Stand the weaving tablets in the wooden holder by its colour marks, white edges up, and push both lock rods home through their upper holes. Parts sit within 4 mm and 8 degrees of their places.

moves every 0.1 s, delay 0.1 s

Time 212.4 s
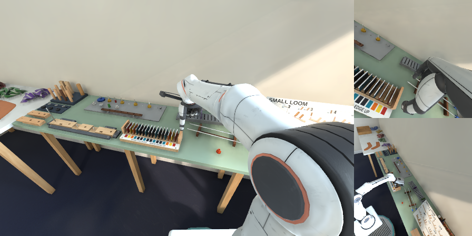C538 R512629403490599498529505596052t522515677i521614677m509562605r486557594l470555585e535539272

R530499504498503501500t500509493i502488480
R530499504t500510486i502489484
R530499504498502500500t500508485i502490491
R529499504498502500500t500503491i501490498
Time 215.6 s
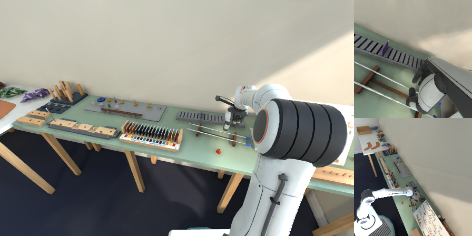C538 R573651412482597486543520588006t524547655i525587657m509562605r486557594l470555585e547546295

hold
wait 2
R500507499
R500515499
R499517499
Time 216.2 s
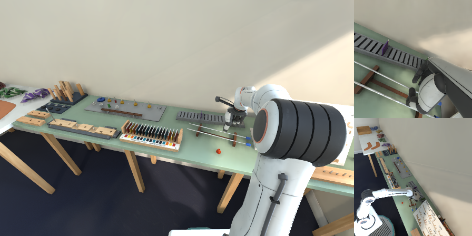C538 R573654412482597486543521588006t524547655i525587657m509562605r486557594l470555585e547546296

R499515499
R500513499
R500511499
hold
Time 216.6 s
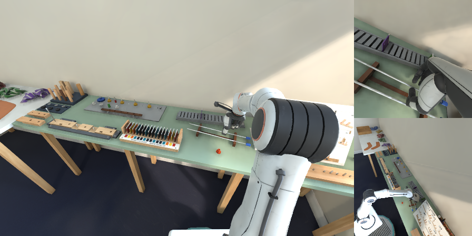C538 R572661412482597486543521588006t524547655i525587657m509562605r486557594l470555585e548547299

R500501499
hold
R500499499
Rt500503500i500497500
Rt500506500i500495500
hold
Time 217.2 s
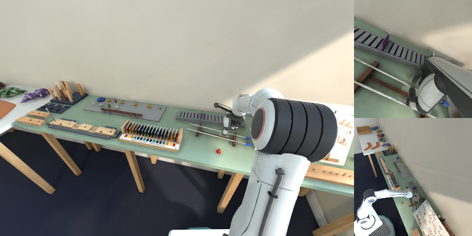C538 R572661412482597486543520588004t524548655i525585657m509562605r486557594l470555585e548547299

Ri501495500
Rt500503500i500495500
Ri500495500
Rt500503500i500495500
